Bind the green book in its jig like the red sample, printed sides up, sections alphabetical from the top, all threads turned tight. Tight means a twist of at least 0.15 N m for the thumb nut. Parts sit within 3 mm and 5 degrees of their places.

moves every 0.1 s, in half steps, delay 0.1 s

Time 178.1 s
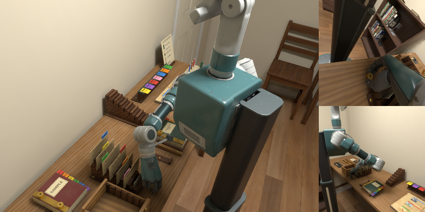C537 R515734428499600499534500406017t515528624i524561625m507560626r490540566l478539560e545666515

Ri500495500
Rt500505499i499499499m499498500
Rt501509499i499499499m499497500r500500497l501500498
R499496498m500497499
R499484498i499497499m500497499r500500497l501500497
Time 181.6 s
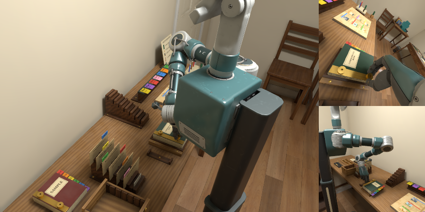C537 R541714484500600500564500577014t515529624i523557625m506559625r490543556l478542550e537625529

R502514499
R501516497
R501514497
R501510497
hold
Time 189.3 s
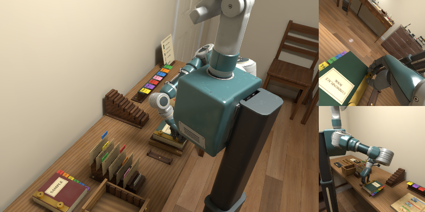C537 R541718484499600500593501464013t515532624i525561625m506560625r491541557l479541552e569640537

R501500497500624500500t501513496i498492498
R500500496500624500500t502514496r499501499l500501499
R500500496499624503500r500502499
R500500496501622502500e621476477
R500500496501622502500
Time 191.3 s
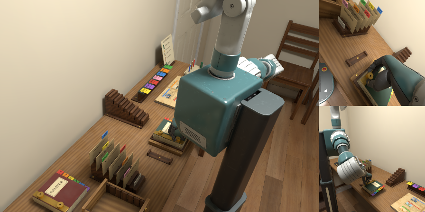C537 R541718485499600501400499502018t514529624i524562626m506562625r490543556l478542551e633639520

R499500498500450500500r500498504l500498504
R499498498501438497500t501498500r500497505l500499503
R499498498500434500500i500501500r500499506l501499505
R499496498500432500500
R499498498500432500500r500500504l500500503
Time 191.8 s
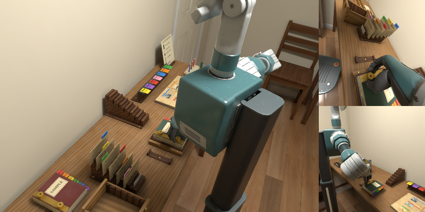C537 R541718485499600501410500456028t515525624i524569626m506568625r490540562l478540556e630635523

R498498496500426500500l500500502
R499498494497414499500r500500502l500500502
R499498494497404499500r500500501
R499498494500396500500
R498498496500390500500l501499501
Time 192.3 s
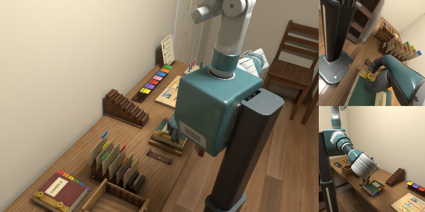C537 R541718485499600501453500412028t515525624i524569626m506568625r490540566l478540559e620637529

R500498496499388498500
R501500497499388498500
R501500497502388499500
R501500497502388499500e394520512
R501500497502388499500
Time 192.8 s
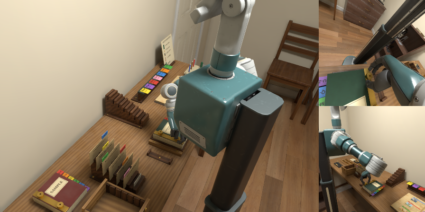C537 R541718484498600500553501415028t515525624i524569626m506568625r490540566l479539560e597645535

R499500498502388499500e393500506
R501500497502390499500
R499500498504390498500
R500502496502390499500e403482493
R498500496502390499500t500503500i499496500m501498500e400468492
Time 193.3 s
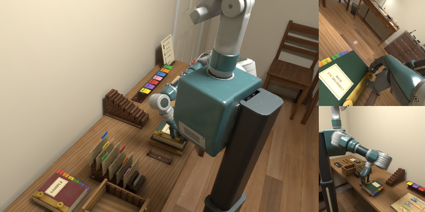C537 R541718484499600500600501496028t515525624i524569626m506568625r490540566l479539560e572647535

R499500498502400499500t500505500i499494500m501496500e404456490
R501500497501416497500i500494500
R502500499500442500500t500504500i500494500m500496500
R501502497500464500500t500504500i500494500m500496500
R501502497500484500500t500504500i500499499m500496500
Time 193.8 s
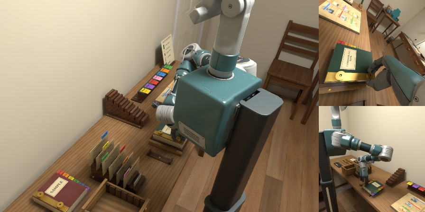C537 R541718484499600500578501563017t515530624i524562626m507563625r490540566l479539560e552640533

Rt500499500i500500499m500495500
Rt500505498i499495498m499499499l500500499
Rt501511497i499491498m499497498r500500497l500500498
R498500496t501512497m500497498l501500497
Rt501511497r500500497
R500500496500502500500r500500497l501500497
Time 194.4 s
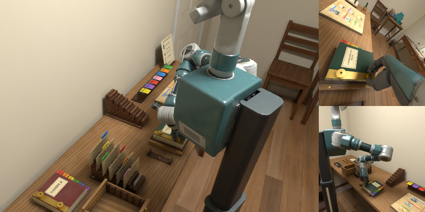C537 R541719484499600500575501566015t515531624i524560625m506561625r490540564l479539558e551640533

R500500496500516500500m500496498r500500497
R498498496500534500500r500500497l500500498
R499500498500558500500i498492498m499495498r500500497l500500498
R501500497500578500500t502511497m499494498l500500498
R501500497501596502500r500501498l500501498e563502518
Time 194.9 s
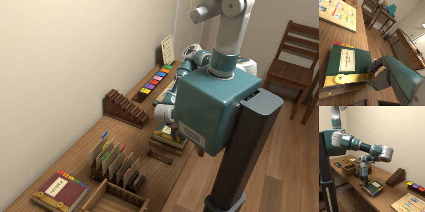C537 R541718484500600500584501554014t514532624i525560626m507562625r490540560l479539554e554640534

R500500496501606502500t503512497i498492497
R500500496500610500500t502513496r499501498l500501499
R500500496498610501500i498491497r499501499l500501499
R500500496498610501500t502514496e603494509
R500500496501610502500r500502499l500501499
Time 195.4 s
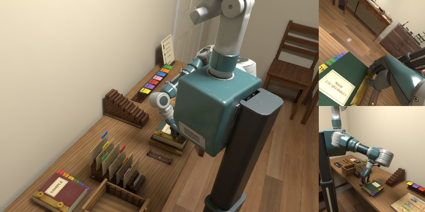C537 R541718484500600500592500461014t515531624i524560626m506561625r490541557l479540552e573641538

R500500496501610502500l500501499
R500500496501610502500
R500500496499612503500e614478485
R500500496501612502500
R500500496501610502500
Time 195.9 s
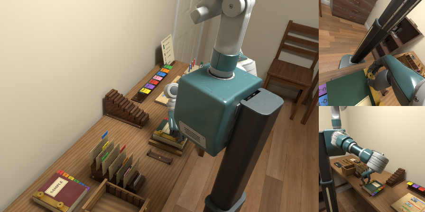C537 R541718485500600501529501404014t515531624i524559626m506560625r490543556l478542551e600638536

R498500496501608502500
R498500496499600503500
R498502496501592502500
R498502496501584502500t503514496i499494498e562494466
R498500496500578500500t503512496m500496498
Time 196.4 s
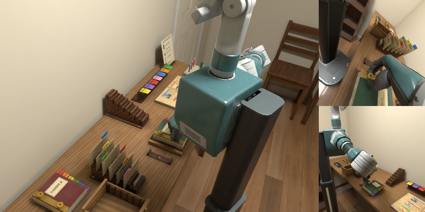C537 R541718485499600501436500423014t514531624i524559625m506561625r490543556l478542551e622633529

R500500496500572500500t503514496e548510466
R498502496500572500500t503515496i498493498m500494498
R500502496501572502500
R499500498501570502500t502511497i499495498m500495498
R499500498501556502500t501504499i500498499m500498499
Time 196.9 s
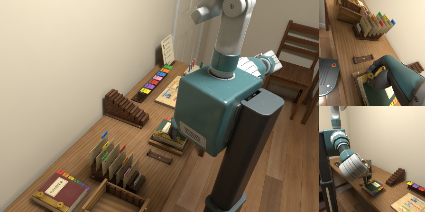C537 R541718484500600500403500477013t514532624i524558626m506561625r490543556l478542551e632636522

R497500499502538499500t500499500i500501500m500500499
R497500499502520499500t500498500i500501500m500501500
R499500498502504499500t501498500i500502500m500501500
R499500498500484500500t501498500i500503500m500502500
R499500498500468500500t501495500i500507500m500505500r500499501l500499501
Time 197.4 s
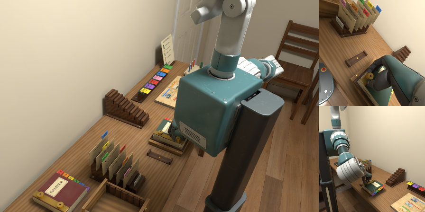C537 R541718484499600501400499506017t514529624i524560625m507563625r490543556l478542551e633640519

R500500500500452500500t500497500i500507500m500505500r500498504
R501500497499440498500t500498500m500503500l500499504
R499498498500434500500r500499507
R497498499500432500500l501499506
R497498499500432500500r500500504l501499504
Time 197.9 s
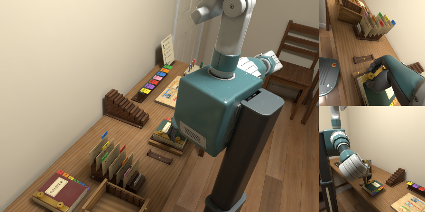C537 R541718484500600501406500465027t515525624i524568625m507568625r490541561l478540554e631635523

R498498496500430500500r500500502l501499504
R499498494500422500500
R499498494499410498500r500500501
R499498494499400498500
R500498496497388499500
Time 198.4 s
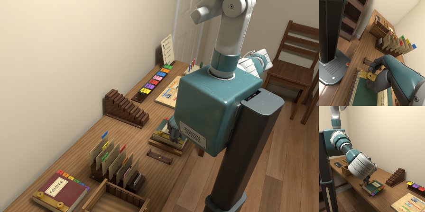C537 R541718485499600501447501415028t514525624i524568625m507568625r490540566l479539559e621637528

R500498496497378499500
R498498496500374500500
R498500496502372499500e380528520
R501500497502372499500
R501500497501372497500e378508510
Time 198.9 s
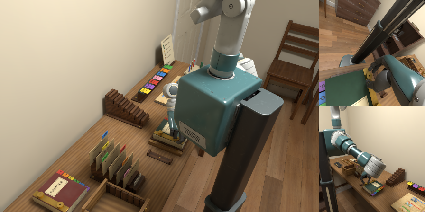C537 R541718484498600500545501411028t514525624i524568625m507568625r490540566l479539560e597646535

R502500499501374497500
R500500500504374498500
R501502497502372499500e390484494
R500502496503376501500t501504500i500496500m500497500e386462494
R499500498502392499500t501505500i500495500m500496500
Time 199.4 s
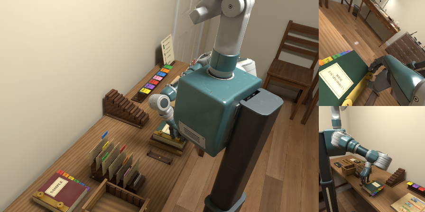C537 R541718484499600499600501500028t514525624i524568625m507568625r490540566l479539560e568647535

R499500498502414499500t500505500i500495500m500496500
R501502497502442499500t500504500i500495500m500496500e459488492
R501502497500466500500t500504500i500495500m500496500e467482495
R498500496500486500500t500499500i500494500m500496500
Rt500503499i499498499m500499500
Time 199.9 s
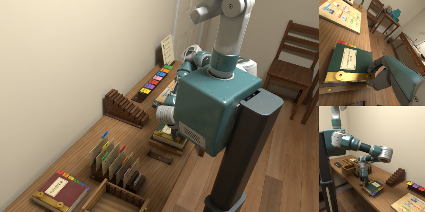C537 R541719484499600500578500563016t515531625i524561626m507563625r490540566l479539560e552641533

R500500496500500500500t500509497i499497498m500497498r500500498l500500499
Rt501514496i498495498m499495498r500500497l501500497
Rt501514496i499493498m499494498r500500497
R501500497500510500500m500494498r500500497l501500497
R501500497500524500500r500500497
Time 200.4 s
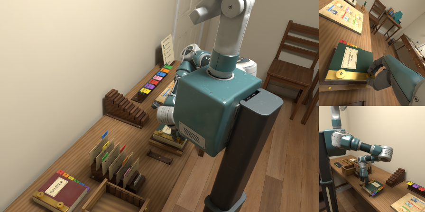C537 R541719484500600500577500564013t516533624i524560626m506562625r490540563l479539557e551640533

R501500497500548500500r500500497l500500498
R499500498500572500500r500500497l500500498
R501500497500590500500
R501500497501602502500r500501497l500501498
R501500497501610502500e584498517
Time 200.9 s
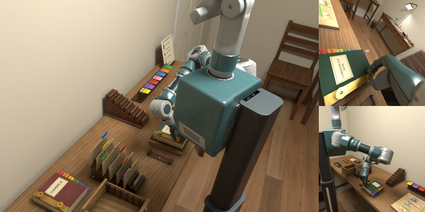C537 R541719484500600500599500514013t515533624i525560625m507562625r490540559l479539554e560642535

R501500497500612500500
R501500497498610501500t502513496r499501499l500501499
R500500496499610503500
R502500495501610502500e609488500
R502500495501610502500m499494497r500501499l500501499
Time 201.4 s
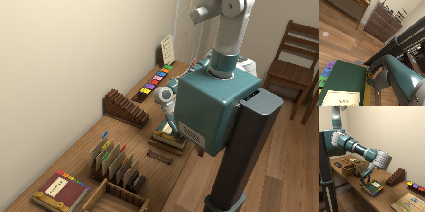C537 R541718485499600500574501433013t515533624i525560625m507562625r490542557l478541552e583642538

R502500495500610500500
R500500496501612502500
R500500496501612502500e607470475
R500500496501610502500
R499500494501602502500
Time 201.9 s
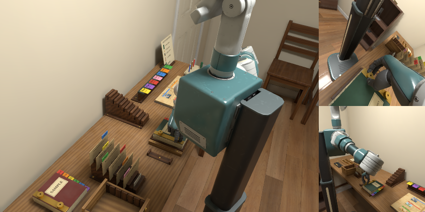C537 R541718485500600501476501403012t514533624i525559625m506561624r490542556l478542551e610637534

R499500494501592502500
R499500494501586502500e563492465
R499502494501578502500e558504463
R499500494501572502500
R499500494501570502500e538512468
